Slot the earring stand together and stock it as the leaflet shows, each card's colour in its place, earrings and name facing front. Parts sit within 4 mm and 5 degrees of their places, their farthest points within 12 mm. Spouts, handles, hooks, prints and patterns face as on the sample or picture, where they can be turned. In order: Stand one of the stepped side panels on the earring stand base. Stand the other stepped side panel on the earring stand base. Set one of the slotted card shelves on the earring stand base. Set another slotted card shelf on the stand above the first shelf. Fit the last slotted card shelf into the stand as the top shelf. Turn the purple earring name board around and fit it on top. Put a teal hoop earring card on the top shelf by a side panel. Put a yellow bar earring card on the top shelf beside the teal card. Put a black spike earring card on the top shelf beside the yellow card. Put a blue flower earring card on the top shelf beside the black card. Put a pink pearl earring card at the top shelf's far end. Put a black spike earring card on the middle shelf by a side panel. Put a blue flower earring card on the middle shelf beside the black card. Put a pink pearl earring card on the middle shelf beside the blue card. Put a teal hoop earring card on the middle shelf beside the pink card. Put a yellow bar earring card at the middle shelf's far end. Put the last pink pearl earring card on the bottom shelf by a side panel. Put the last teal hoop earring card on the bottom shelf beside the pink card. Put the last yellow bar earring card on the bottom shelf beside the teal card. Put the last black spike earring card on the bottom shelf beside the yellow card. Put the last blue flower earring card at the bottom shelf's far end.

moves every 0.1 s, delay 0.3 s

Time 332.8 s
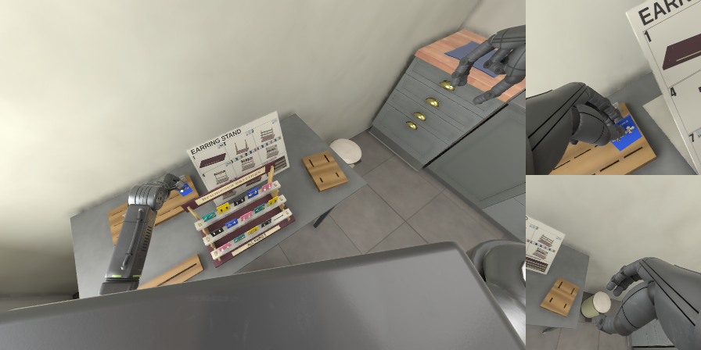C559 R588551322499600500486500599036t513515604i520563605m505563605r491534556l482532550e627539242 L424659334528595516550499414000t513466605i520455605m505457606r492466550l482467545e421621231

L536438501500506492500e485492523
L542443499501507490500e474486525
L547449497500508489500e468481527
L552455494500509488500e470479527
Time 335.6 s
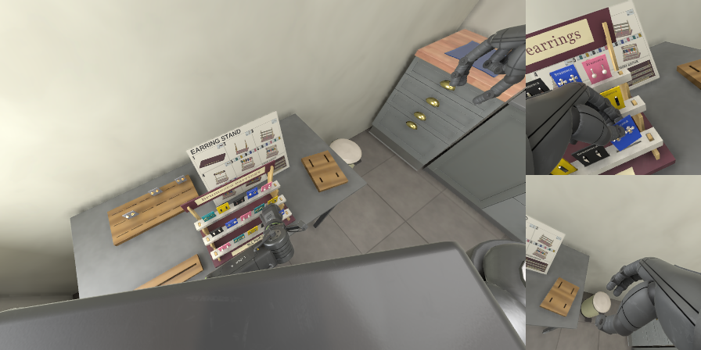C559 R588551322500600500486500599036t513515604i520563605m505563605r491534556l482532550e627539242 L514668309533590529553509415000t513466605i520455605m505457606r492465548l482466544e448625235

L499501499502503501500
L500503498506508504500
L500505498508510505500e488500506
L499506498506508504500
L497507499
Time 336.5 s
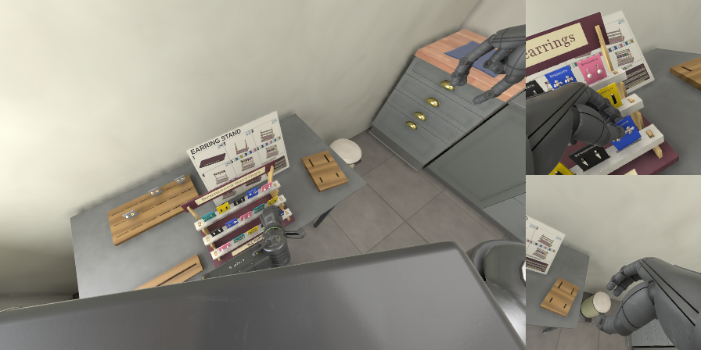C559 R588551322499600500486500599036t513515604i520563605m505563605r491534556l482532550e627539242 L514670309531589533544517412000t512466605i520455605m506457606r491464548l482466544e445625236

L503503502494493504500
L501504501494490501500
L500503501495489500500e516498506
L499503500496491500500
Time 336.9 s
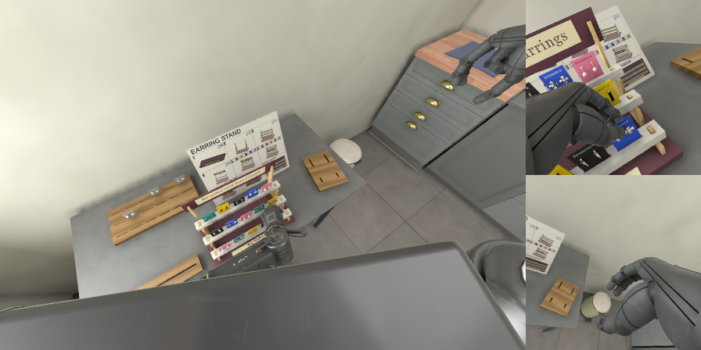C559 R588551322499600500486500599036t513515604i520563605m505563605r491534556l482532550e627539242 L514672310525592530542517411000t512466605i520455605m506457606r491464548l482466544e449625238

L499501500
hold
hold
hold
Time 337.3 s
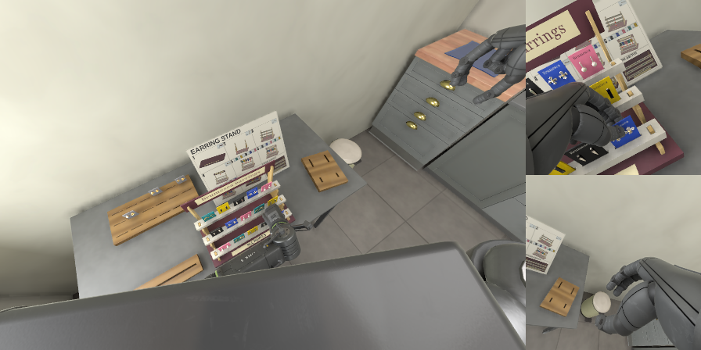C559 R588551322499600500486500599036t513515604i520563605m505563605r491534556l482532550e627539242 L515674311520595526552512416000t512466605i520455605m506457606r491464548l482466544e454625239

hold
Lt500495499i500502499m499503498
Lt500499500i500501500m500501500
Lt500501500i500499500m500499500
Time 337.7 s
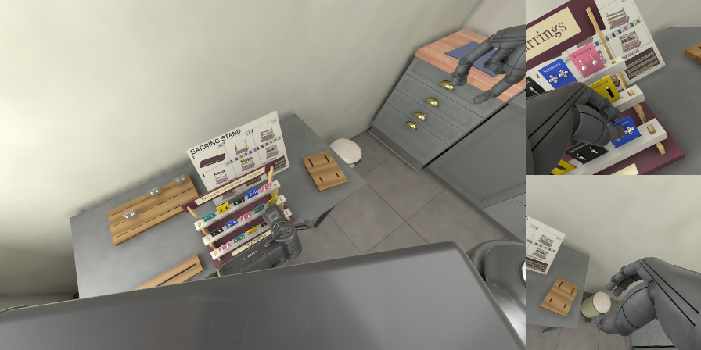C559 R588551322499600500486500599036t513515604i520563605m505563605r491534556l482532550e627539242 L515674311519595525554512416000t512466604i520455605m506457606r491464548l482466544e454624240

Lt500501500i500498500m500499500
Lt500502500i500497500m500498500
Lt500503500i500497500m500497500
Lt500507499i500493500m500491499r500500501l500500501
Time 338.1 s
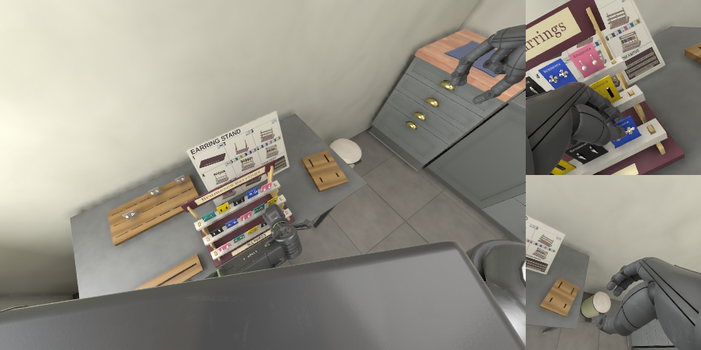C559 R588551322499600500486500599036t513515604i520563605m505563605r491534556l482532550e627539242 L515674311519595525554512416000t513467605i520455605m506456606r491464548l482466544e454624240

Lt500507499i500493500m500491499r500501504l501502502
Lr500501503l500501504
Lt500503500i500497500
Lr500500502l500500502
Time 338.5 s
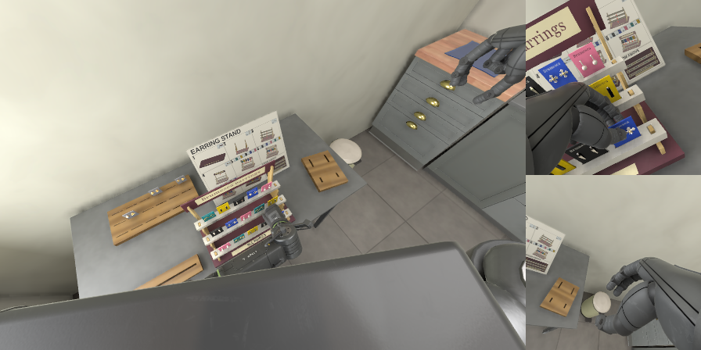C559 R588551322499600500486500599036t513515604i520563605m505563605r491534556l482532550e627539242 L515674311519595525554512416007t513471605i520451605m505451606r491465548l482466544e454624240

Ll501501502
L499499499501500500500r500500502l501500501
L499499499502499501500r500500502l500500502e499499505
L500500499503498502500l500500501e500499509
L500500498505496504500l500500501e503498512
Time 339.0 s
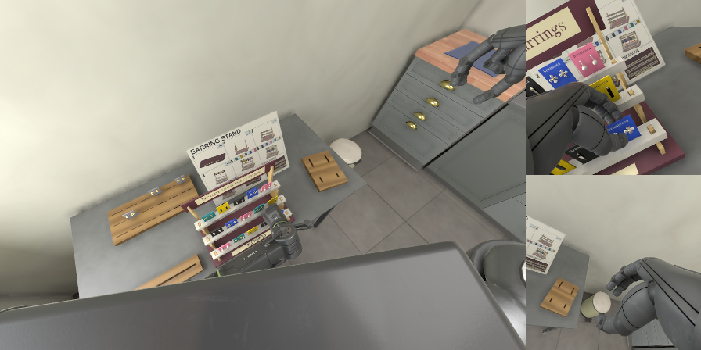C559 R588551322499600500486500599036t513515604i520563605m505563605r491534556l482532550e627539242 L515674311519595525554512416019t512477604i520445605m506445605r491466553l482467548e454624240

L501500498506494505500r500500501
L501499498507494506500
L500497498507495506500r500501501e516498493
L500490498506498504500
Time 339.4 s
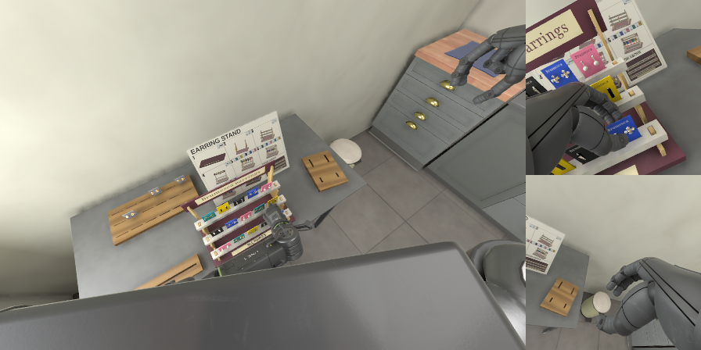C559 R588551322499600500486500599036t513515604i520563605m505563605r491534556l482532550e627539242 L515674311517594529555515418019t512477604i520445605m506445605r491466554l482468550e454624242

L499484497504501503500e505501486
L497480497502503502500e499502487
L492478495502504501500e491503485
L481479488501505501500e479505476
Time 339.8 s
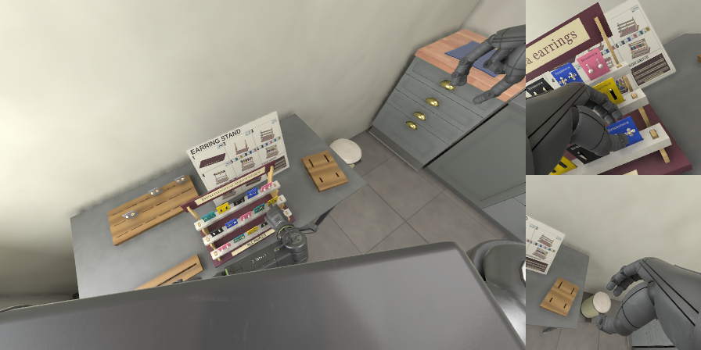C559 R588551322499600500486500599036t513515604i520563605m505563605r491534556l482532550e627539242 L515673311509593536558525423019t512477604i520445605m506445605r491466556l482467550e458624241

L468480480501506500500e470505461
L455481471500507500500e463502445
L446482466501508500500e456496438
L442483463501508500500
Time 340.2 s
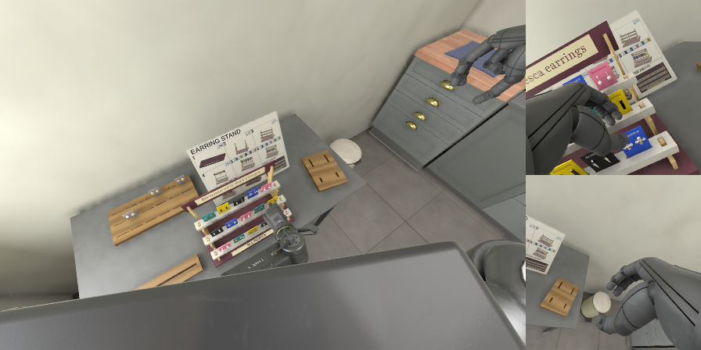C559 R588551322499600500486500599036t513515604i520563605m505563605r491534556l482532550e627539242 L513667310509592538555527421019t512477604i520445605m506445605r491466556l482467550e455625236

L440484462501508501500
L440485463501508501500
L440486463500508501500
L440486463500508500500e426465474
